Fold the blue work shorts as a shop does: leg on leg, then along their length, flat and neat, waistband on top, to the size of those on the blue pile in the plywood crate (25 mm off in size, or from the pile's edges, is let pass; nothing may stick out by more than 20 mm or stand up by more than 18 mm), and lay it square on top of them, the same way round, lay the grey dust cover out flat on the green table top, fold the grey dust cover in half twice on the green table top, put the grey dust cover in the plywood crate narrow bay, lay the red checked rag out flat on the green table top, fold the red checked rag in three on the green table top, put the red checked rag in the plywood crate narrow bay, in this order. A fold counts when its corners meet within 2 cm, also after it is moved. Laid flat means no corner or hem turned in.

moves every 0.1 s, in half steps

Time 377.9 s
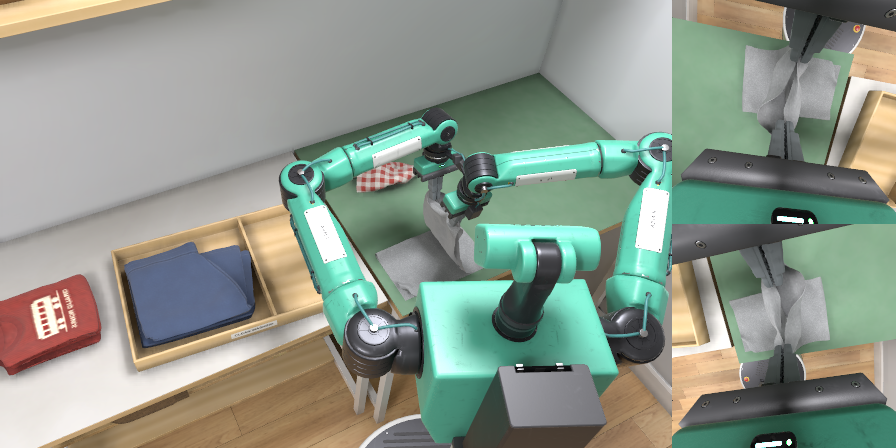C549 R583795504492598516590500543002e678724489 L572795528508598484410500457001e487750492

R472532485502500495500 L472532485502500495500
R464542480502500495500 L463540483504500494500
R462546481502500495500 L462546481504500494500
R465548482504500494500 L465548482502500495500
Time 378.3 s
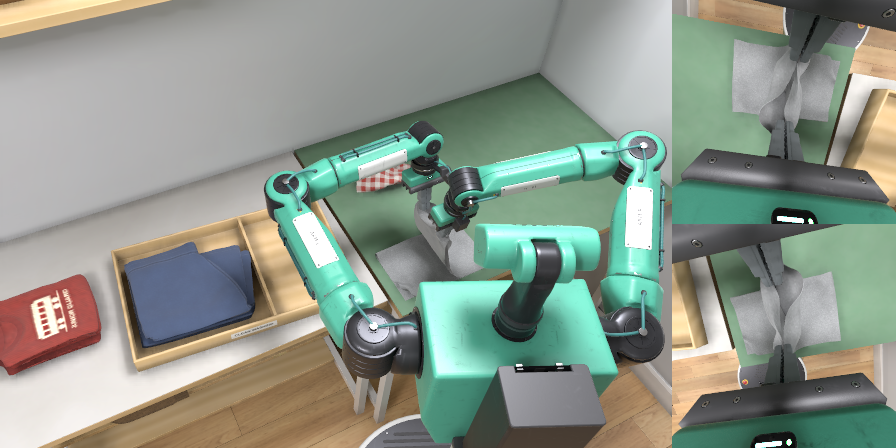C549 R576803501496598517590496543002e668726493 L565803525512598486410505457001e477755488

R466548481504500494500 L467548483502500495500
R468552481502498495500 L467550483504500494500e458526476
R472552484503498492500 L470550484503500492500
R474552485504500490500e436516512 L472550485505500491500
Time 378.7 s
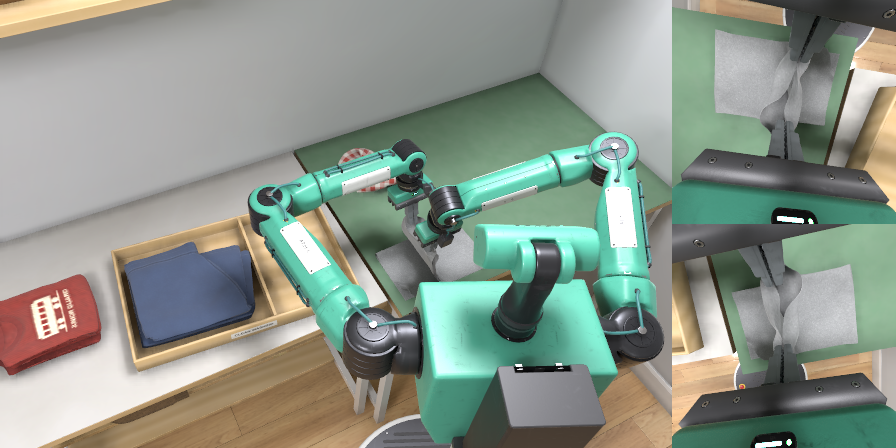C549 R569814498501598520590491544002e656731496 L558814522516598488410510457001e468761483

R474552485504500490500 L472552485505500491500
R474550485505500491500 L475552487505500491500
R479550485505500491500 L479550487504500490500
R485544489503500492500 L483544490505500491500
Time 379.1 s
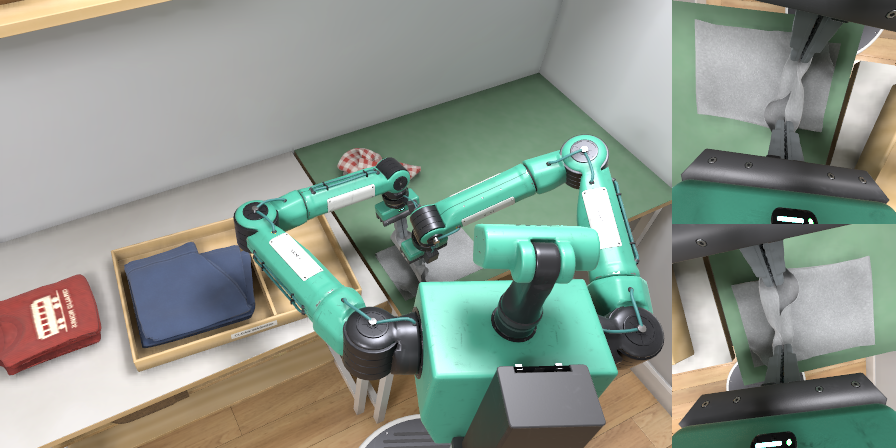C549 R564825496508597523589483543002e643734498 L553825519523597491411517457001e461768477

R488532492504500494500 L488532492504500494500
R493522494 L493522494503500497500
R498510494 L497510497501500497500
R501502497500500500500
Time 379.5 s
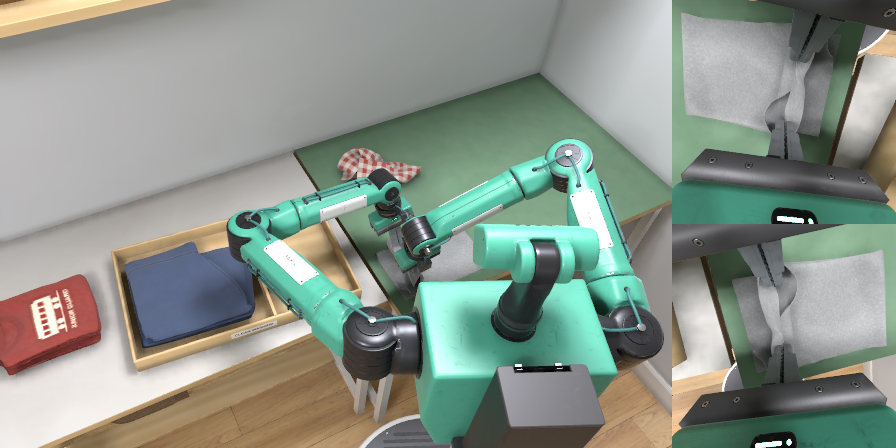C549 R562831495510596525588480543002e638737498 L550831518526596493412521457001e457772474

hold
hold
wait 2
L504496498
hold
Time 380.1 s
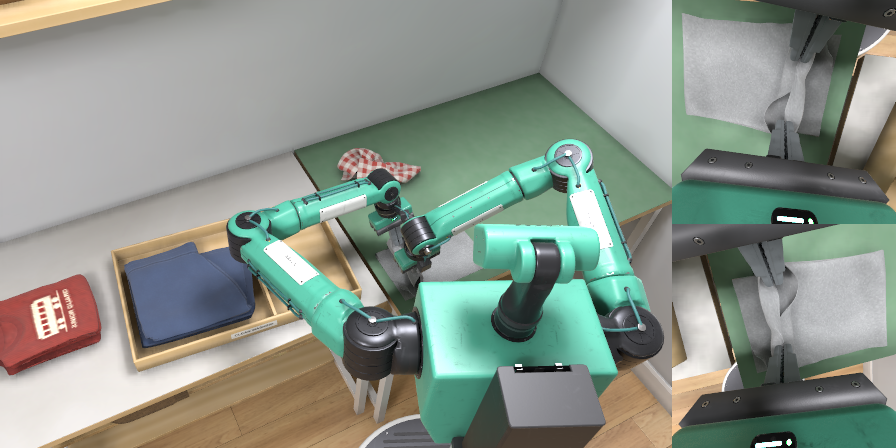C549 R562831495511596525588479543002e638737498 L551831518526596493412521457001e457772474

hold
hold
L498502494502500499500
L496504491503500497500
R501500497 L491510484504500494500
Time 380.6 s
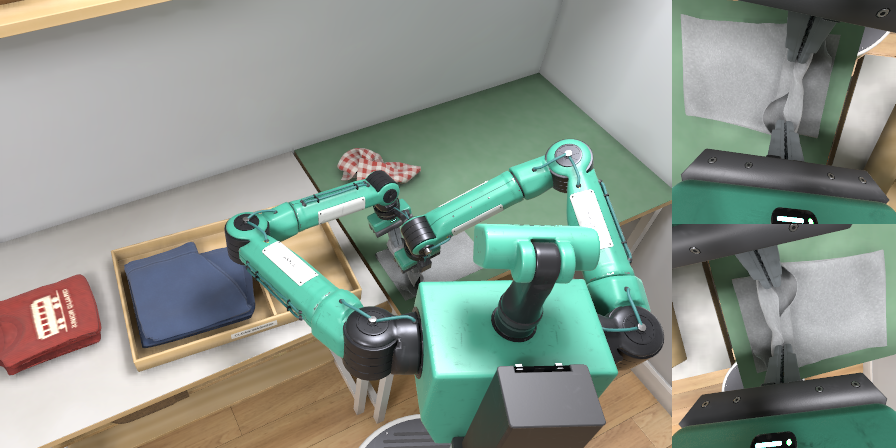C549 R562831495511596524588480543002e638737498 L550831517527596494412522458001e456772473

R500502496 L489514479503500492500
R500502496 L488520477504500490500
R500502496 L488520481504500490500
R500502496 L488522481503500492500e480506478
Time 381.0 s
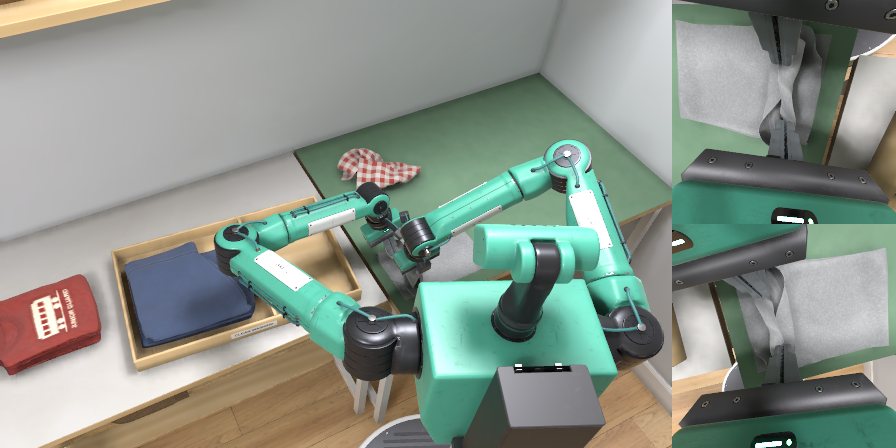C549 R562831494511596524588479543002e637738498 L547835514533594497414529458001e451775467

R500502496 L491522482504500494500e483506481
R501502497 L491520484504500494500
R501504497 L493518488502500495500
R500502496 L494514492
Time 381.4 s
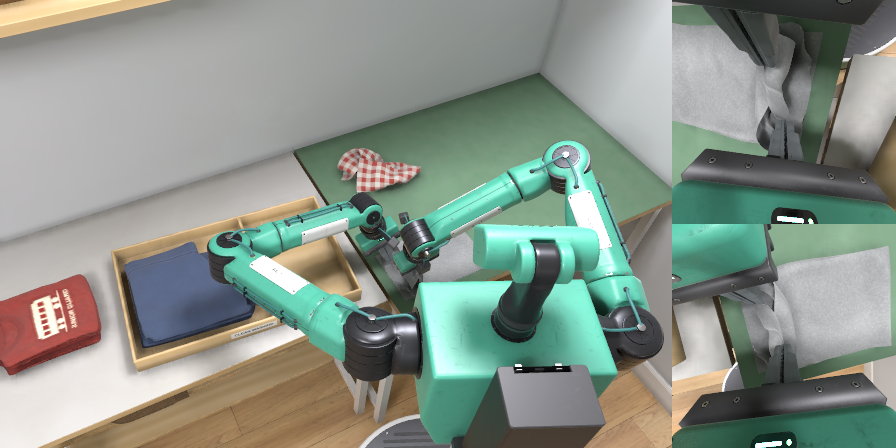C549 R561833494511596525588479543002e637738498 L545840510537593499415534459001e447776463

R500502496 L497510493501500497500
hold
hold
L502500499
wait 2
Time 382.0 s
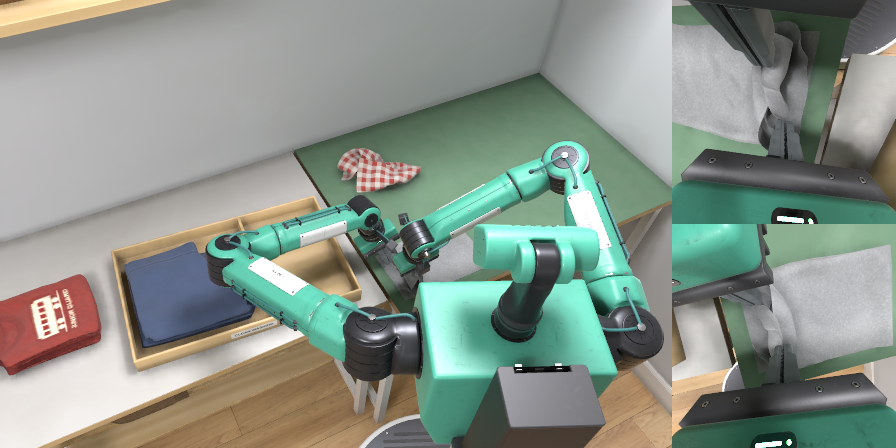C549 R561833494511596524588480543002e636739498 L545841510538592499415535459001e446777462

R502498499 L500500500
R501498502 L497500503
R498498505 L496500506
R497498508 L492500508
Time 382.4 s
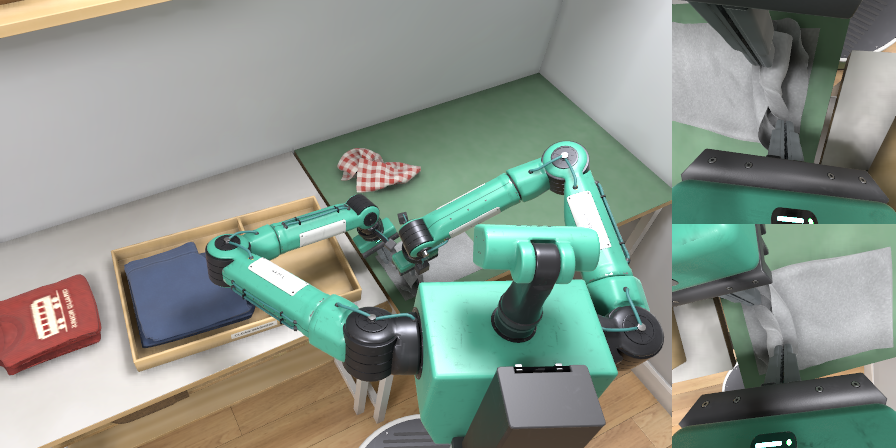C549 R561833495511596524588480543002e636739498 L544841511539592499415535459001e446777462

R495498509 L492500508
R495498509 L490500508
R496500506 L492500508
R498500505 L492500508
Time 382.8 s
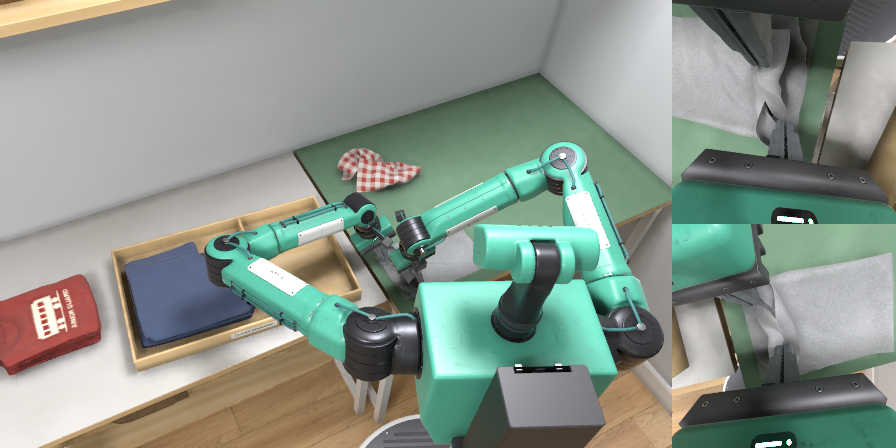C549 R559833496511596524588480543002e636740498 L542841512539592499415535459001e446777461

R498498505 L496500506
L497498503
hold
R502498499
hold
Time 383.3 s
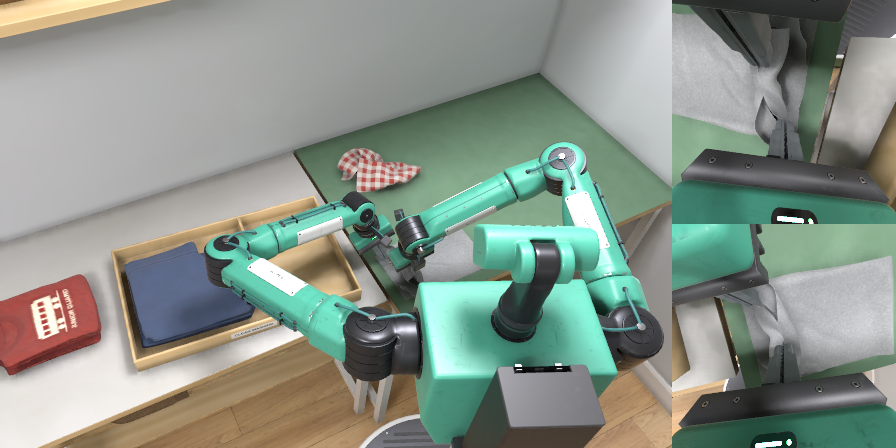C549 R559833497511596524588480543002e635740498 L541841513538592499415535459001e446777461

hold
R505494496 L507490501500500504500
R508490492 L516478506497500508500
R511486489499500503500 L527462513496500510500
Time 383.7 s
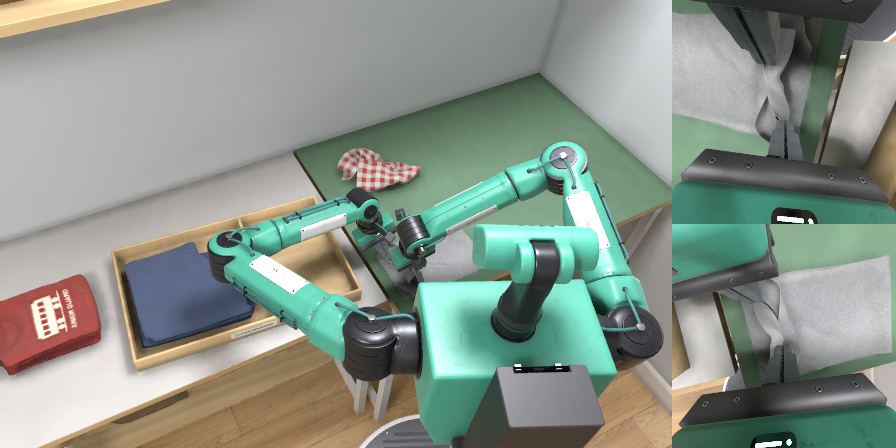C549 R560832497511596524588480543002e636739498 L543839514535594497414531459001e447776464

R514482488 L534452514495500515500
R517476489499500503500 L539448516494500516500
R518472492499500503500 L539448516492500516500
R519470499497500503500 L540448518493500514500e553466550
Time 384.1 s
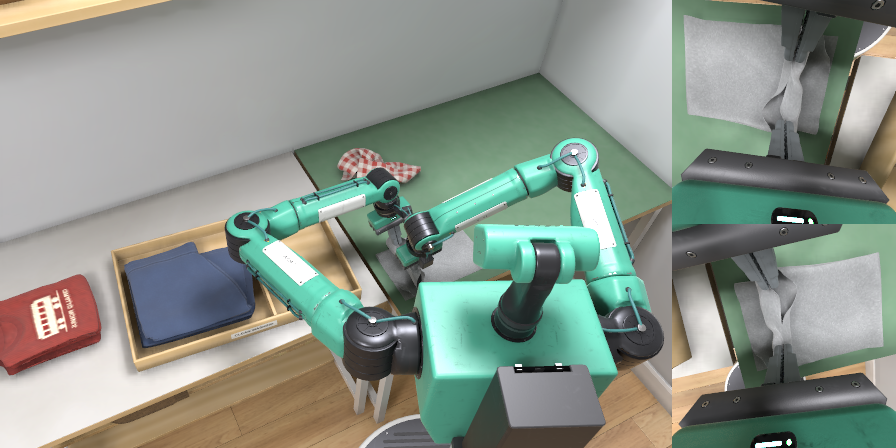C549 R563828495508597523589482543002e640737498 L551828518525597492412519457001e457771474

R522468502498500505500 L543448519496500510500
R529462507498500505500 L544448518499500507500
R535456511498500505500 L544448518499500507500
R542452517498500505500 L544448518499500507500
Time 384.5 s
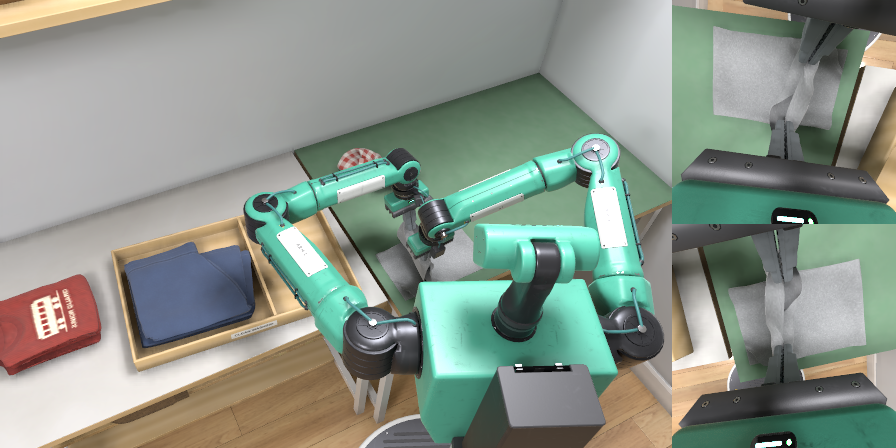C549 R569820498504597522589486543002e650733497 L560818522519598490411513457001e467765482

R547450519496500506500 L544452518498500505500
R552448522e571476484 L547452519498500505500
R555446523497500503500e571474479 L547452519498500505500
R555446523498500505500 L547452519498500505500
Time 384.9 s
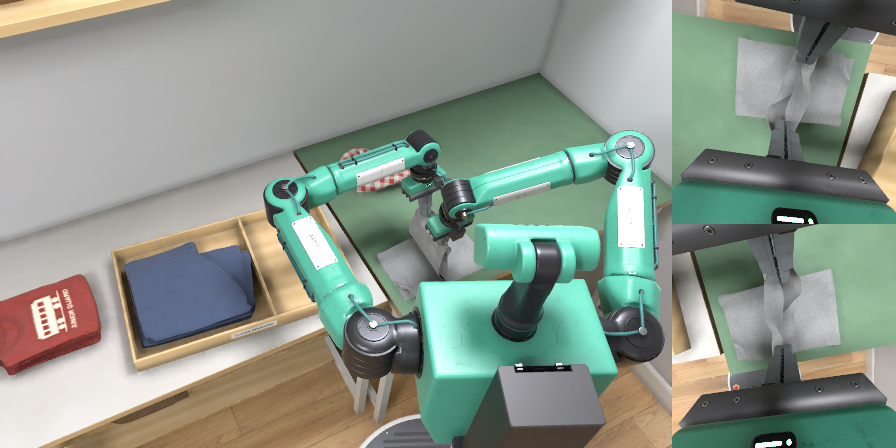C549 R579809503501598520589491544002e665727494 L569808527516598488410509457001e478759489

R556446525498502505500 L545452520499500507500
R554448525498502505500 L547454519e561468522
R553450524497500503500 L548454521500500504500
R555448523497500503500e564488471 L551450524500500504500
